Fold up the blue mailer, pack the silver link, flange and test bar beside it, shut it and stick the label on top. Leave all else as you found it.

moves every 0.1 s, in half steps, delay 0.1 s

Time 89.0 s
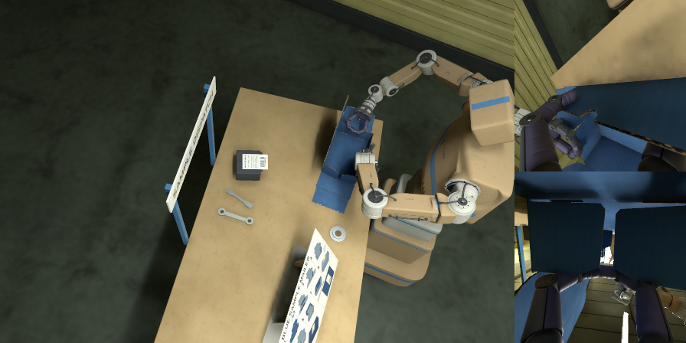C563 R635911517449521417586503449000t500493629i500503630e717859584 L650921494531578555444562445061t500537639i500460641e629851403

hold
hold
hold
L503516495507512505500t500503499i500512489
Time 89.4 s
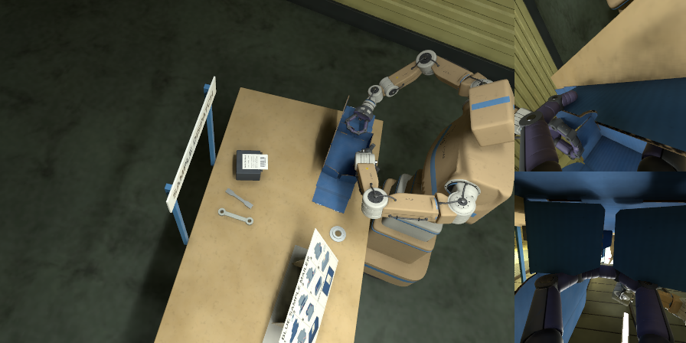C563 R635911517449522417586503449000t500493629i500503630e717859583 L650921494531578555444562445061t500537639i500460641e629851403

L505514496510524512500t500491492
R509520498 L506510498513528515500t500491492i500511492e498494504
L506494500514528514500i500508497e497486500
L504454492513528512500
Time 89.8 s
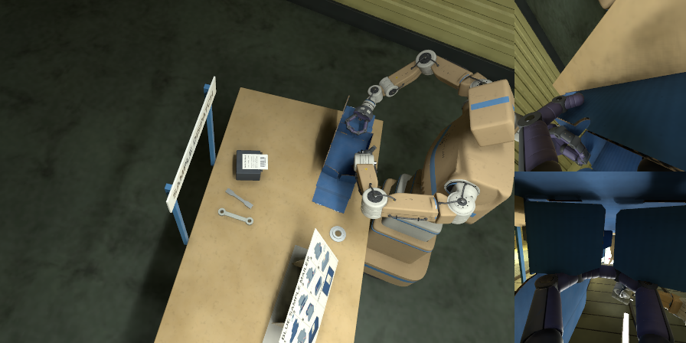C563 R635911517449522417586503449000t500493629i500503630e717859584 L650923494532577555433560455041t500530632i500472631e629851403

L499418483509522511500t500498499
L496398480504510505500t500496499i500502500
L492400478497496497500t500492498i500504498
L476418465490484495500t500488496i500512494
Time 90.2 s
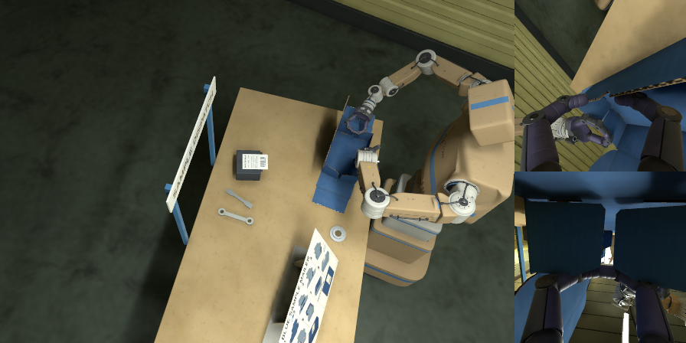C563 R635911517449522417586503448000t500493629i500503630e717859584 L650909491535576555424557470032t500526630i500477630e628841399

L459440448483478496500t500500499i500503499
L446472436479474497500t500503502i500497502
L438494430475470498500
L434508428473468499500e504474473
